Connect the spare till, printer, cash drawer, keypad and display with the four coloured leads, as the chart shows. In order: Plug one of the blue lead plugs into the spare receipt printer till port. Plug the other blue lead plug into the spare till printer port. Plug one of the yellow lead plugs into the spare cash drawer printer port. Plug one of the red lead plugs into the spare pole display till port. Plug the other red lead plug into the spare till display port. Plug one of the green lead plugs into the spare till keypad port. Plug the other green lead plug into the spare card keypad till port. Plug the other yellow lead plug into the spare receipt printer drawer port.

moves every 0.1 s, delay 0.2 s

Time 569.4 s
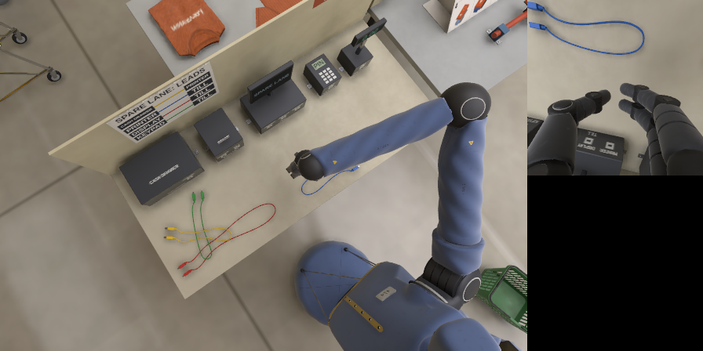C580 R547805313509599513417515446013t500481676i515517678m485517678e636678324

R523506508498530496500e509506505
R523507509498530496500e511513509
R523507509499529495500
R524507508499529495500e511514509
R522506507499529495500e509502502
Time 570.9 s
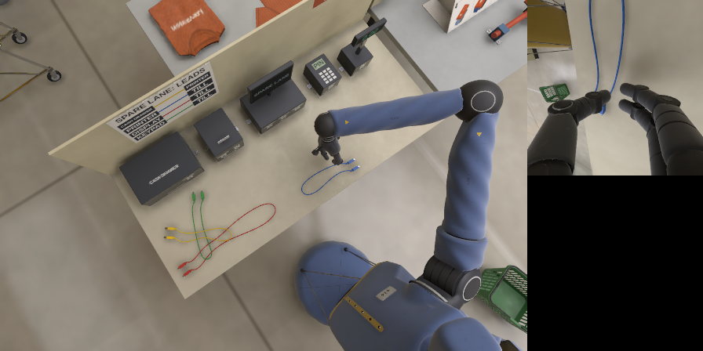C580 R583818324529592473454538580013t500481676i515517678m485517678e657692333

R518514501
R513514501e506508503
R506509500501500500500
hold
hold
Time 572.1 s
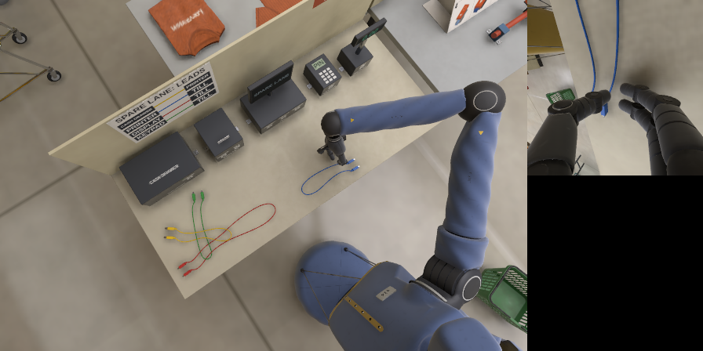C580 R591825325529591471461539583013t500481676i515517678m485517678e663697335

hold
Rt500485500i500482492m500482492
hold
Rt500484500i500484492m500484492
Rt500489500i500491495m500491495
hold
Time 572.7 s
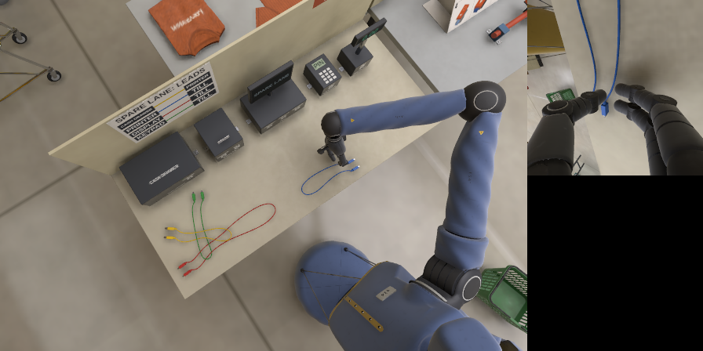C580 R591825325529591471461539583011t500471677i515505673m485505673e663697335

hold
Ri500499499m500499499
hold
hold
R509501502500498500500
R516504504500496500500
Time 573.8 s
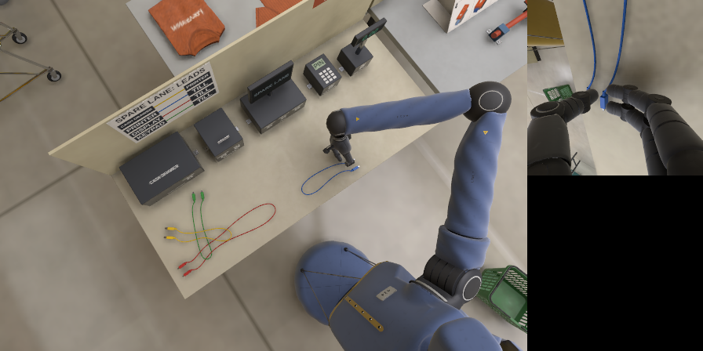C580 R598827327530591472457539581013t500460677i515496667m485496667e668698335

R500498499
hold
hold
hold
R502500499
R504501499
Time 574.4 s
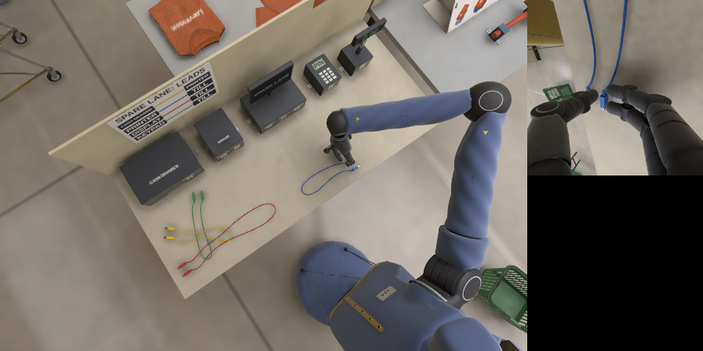C580 R598827327531591472457539581013t500460677i515496667m485496667e668698335

R505501499
R505501499
R505501499
R505501499
R505501500500499500500
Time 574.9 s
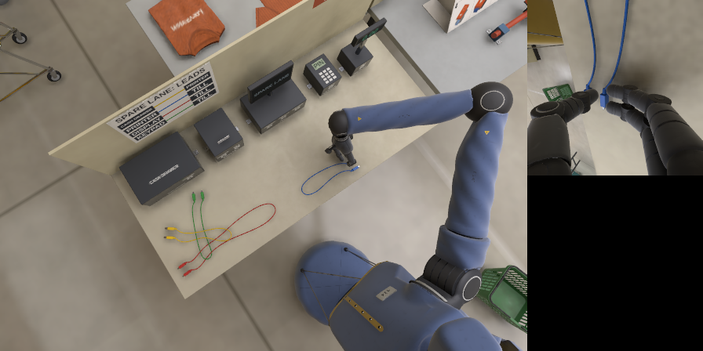C580 R600828327531591472457539581013t500460677i515496667m485496667e670699336

R505501500
R505501499
R504501498e500500500
R503501498
R502501498
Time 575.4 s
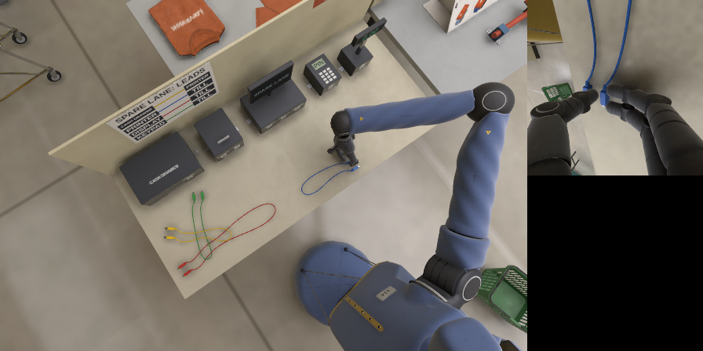C580 R603830327531591472456539581013t500460677i515496667m485496667e672700336

R502501498501499500500
R502501498
R501502498
R501503497
R501504497
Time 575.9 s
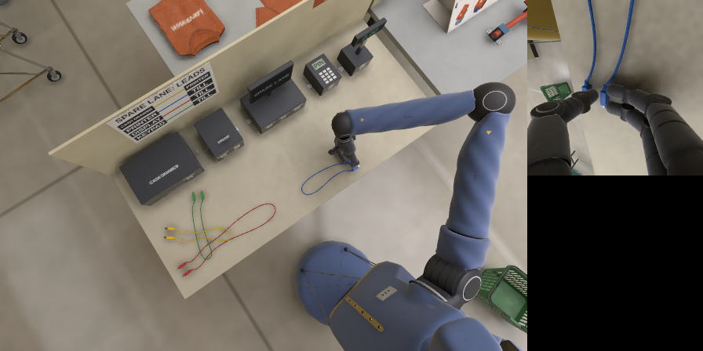C580 R604831327531591473455539581013t500460677i515496667m485496667e672700336

R501503497
R501503497
R500498499i500502501
Ri500504502
Ri500504502
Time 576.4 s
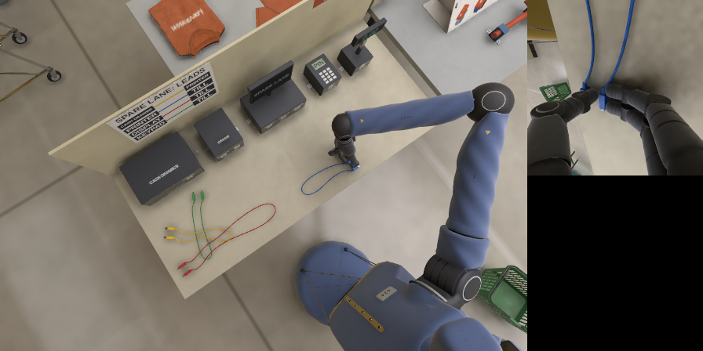C580 R604833326531591473455539581012t500460677i515494666m485496667e673701336

R500499498i500501501
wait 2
R499498498i500501500
R498497497
R498498497i500500499
R498499497
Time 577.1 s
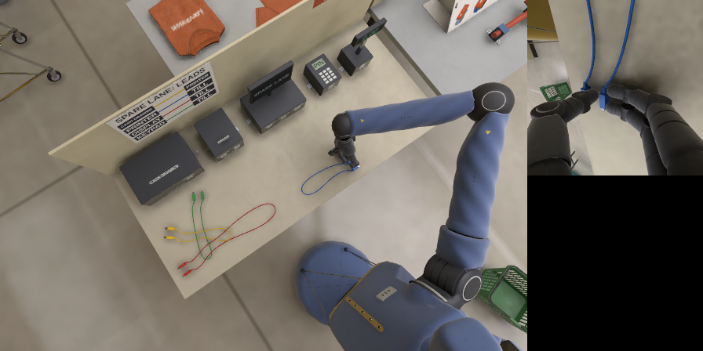C580 R604832326531591473455539581014t500460677i515497668m485496667e673701336

R499500498i500499500
R500500499
R500500499
Ri500501501
Ri500502502
Ri500503502
Rt500512500m500502502
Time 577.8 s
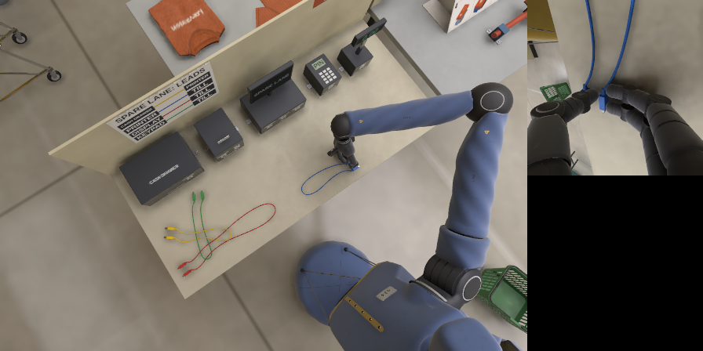C580 R603833326531591473455539581013t500460677i515495667m485496667e672701336

Rt500514502i500500499
Rt500514501i500496494m500502501
Rt500513501m500501500
Rt500516499i500494493
Rt500516498i500493494
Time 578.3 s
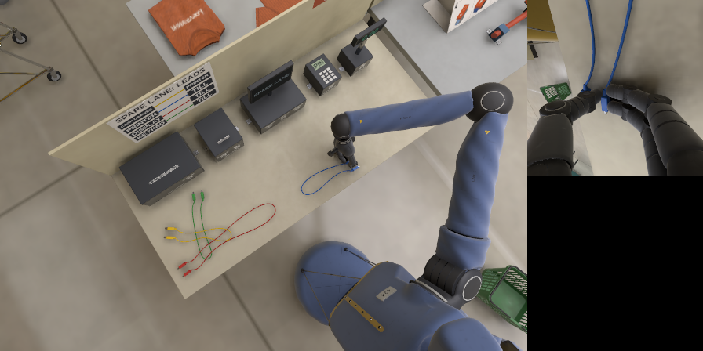C580 R603833326531591473455539581006t500468679i515495666m485498669e672701336

Ri500492494m500496498
R500500499500500500500t500515497i500489495m500494497
Ri500489496m500491496
hold
hold
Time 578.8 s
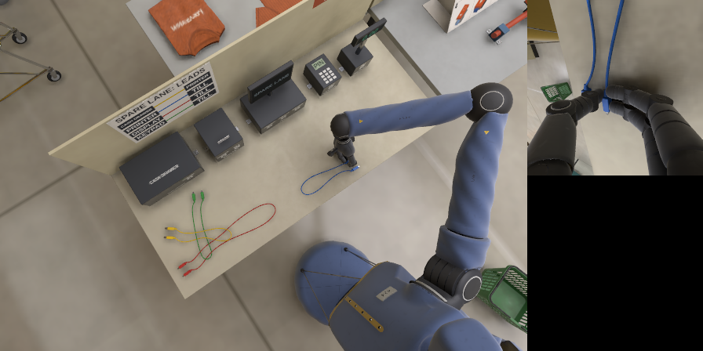C580 R603833326531591473455540580004t500471681i515495664m485500670e671701336

hold
R498491498
R496481498502499501500
R494471498504497503500
R492466497506494504500e508480492
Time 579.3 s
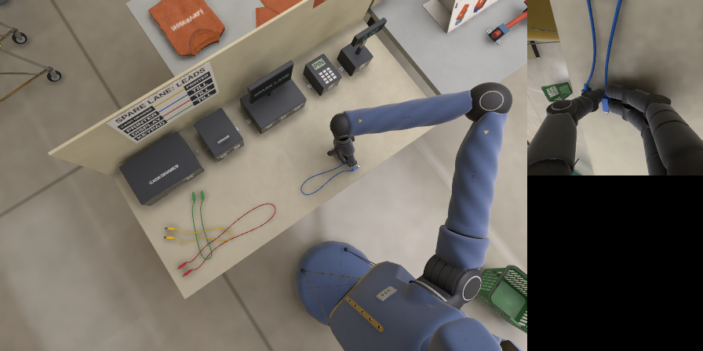C580 R603832326531591472455540580003t500471681i515494666m485499670e671701336

R483461496508491507500e506475489
R472459494510488510500e504476489
R460468492511485512500e498480491
R450480491512483515500e492486494
R447492491512482517500
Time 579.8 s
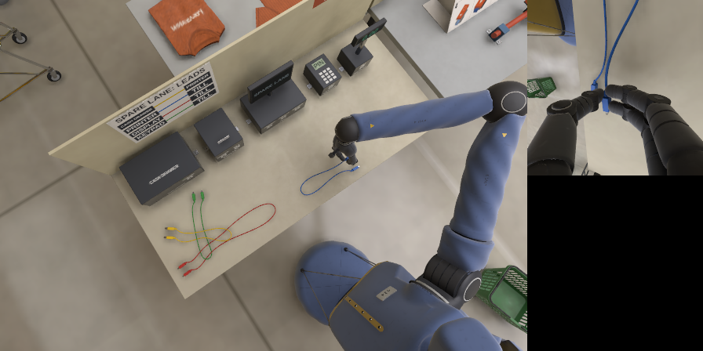C580 R595814325523596488441524577003t500471681i515494666m485499670e675689331

R448497491512481519500
R451500491510481520500e509519508
R453500492508481520500e517531513
R455502494507481521500
R455502494506481522500
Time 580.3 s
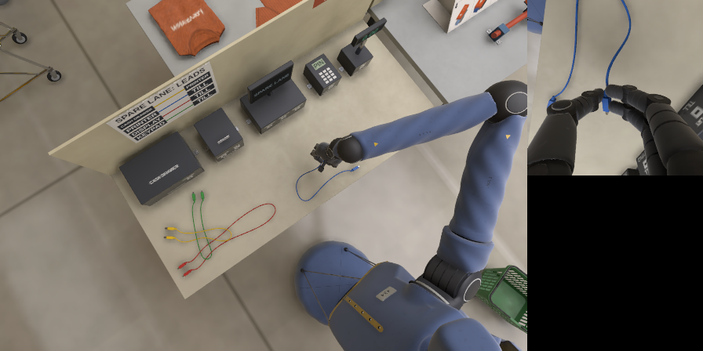C580 R566809322493599513417487554003t500471681i515494666m485499670e672687330

R454502493504481523500
R454502493503481523500e529543511
R455502495501481523500e529546510
R454502495499481524500e527548509
R452503496498481524500e518549509
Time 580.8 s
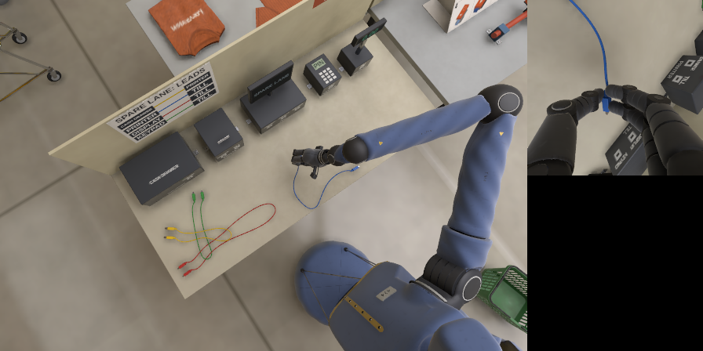C580 R540810319452587513415451520003t500471681i515494666m485499670e681704336

R450503496497481524500e508547509
R447503497495481524500e495545509
R445505498494481523500e479542509
R445508503493483521500
R448512509493485518500
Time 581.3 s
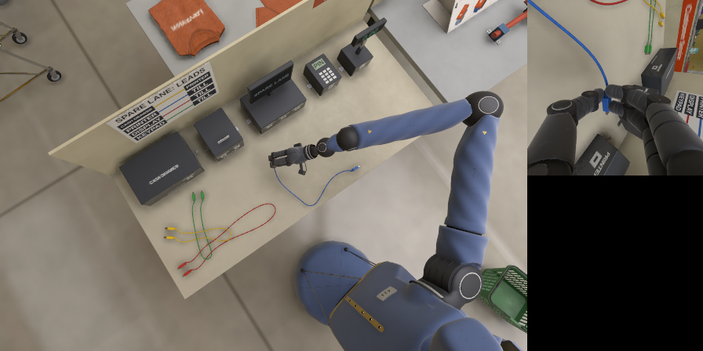C580 R512811316422561488439421497003t500471681i515494666m485499670e682725341

R460514514494488514500
R472515517496492510500e471532503
R484512515497496507500e481522501
R492509510498498504500
R496507506
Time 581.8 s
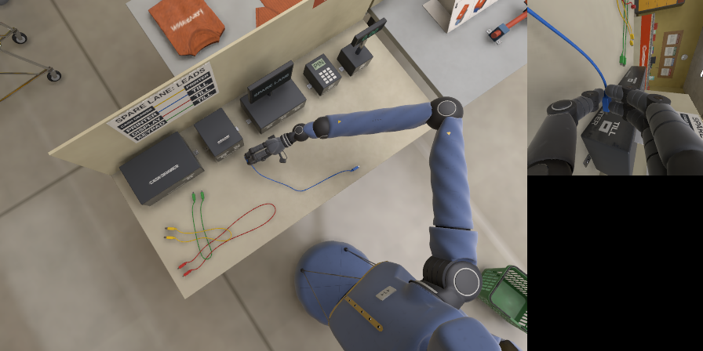C580 R488816322415536462463407494003t500471681i515494666m485499670e664742344

R496500504
R498502502
hold
R500499499500500501500
hold
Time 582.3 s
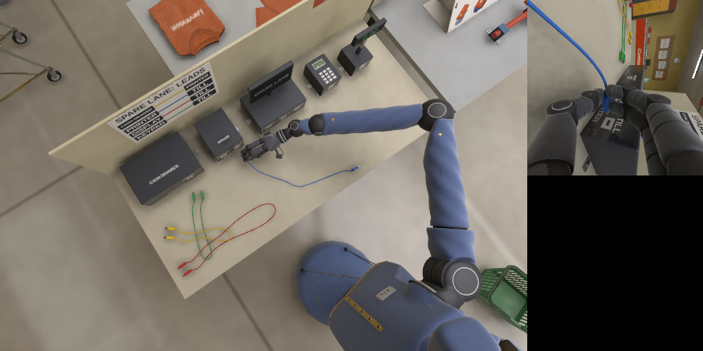C580 R484819325415532459467406495003t500471681i515494666m485499670e660746345

hold
hold
hold
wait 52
R499499500
R498500502501500500500
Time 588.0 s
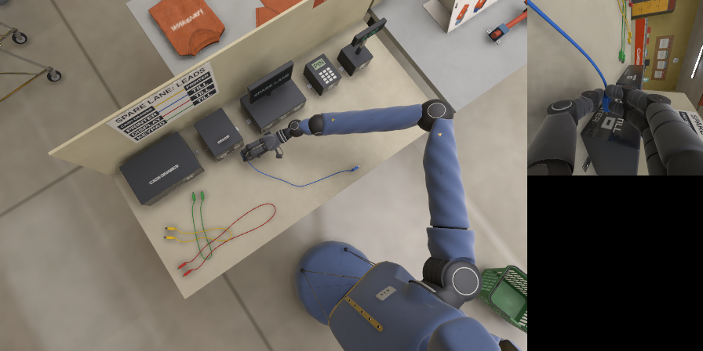C580 R484819325414532459468406495003t500471681i515494666m485499670e660747345

R497500503501500501500
R497500503
R497500502501500501500
R497499502
R497499502501499501500
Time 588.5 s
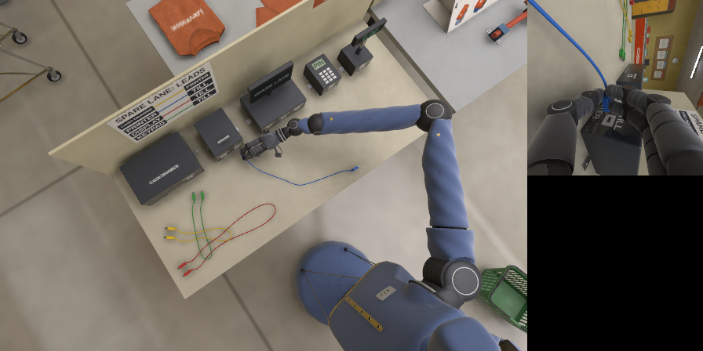C580 R483820327414531459469405494003t500471681i515494666m485499670e659747345

R498499502
R498500502500500501500
R498499502501500502500
R497499502
R497498502
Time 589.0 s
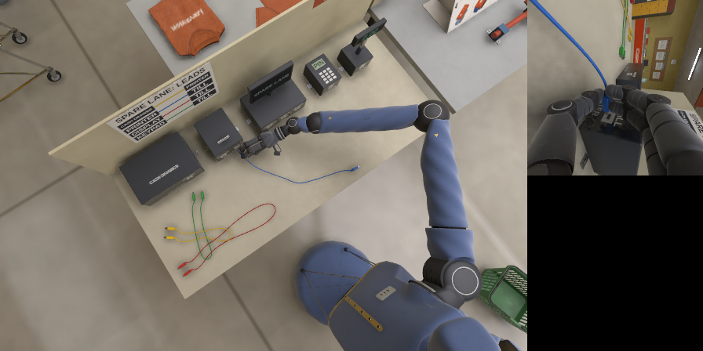C580 R482821329414530459470405493003t500471681i515494666m485499670e658748345

R498498502500500501500
R499498501
R498499501
R498498502
R498498502
